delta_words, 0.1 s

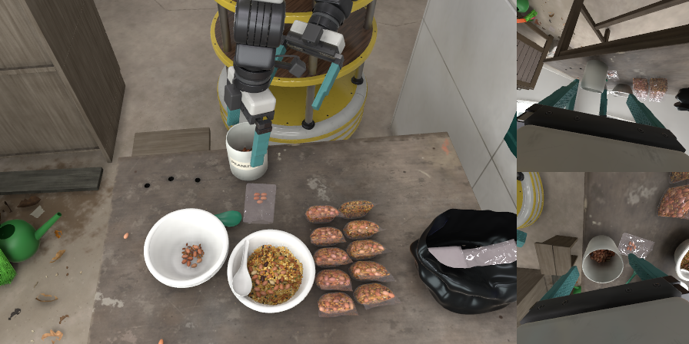R -58 650 557, -16 99 -7, 41 0 -91, 110. L 39 621 655, -45 50 -74, 85 0 -52, 110. Camera 744, -4 81 59, 100 5 0

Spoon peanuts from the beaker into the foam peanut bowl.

R right 1 up 32 tipaway 0
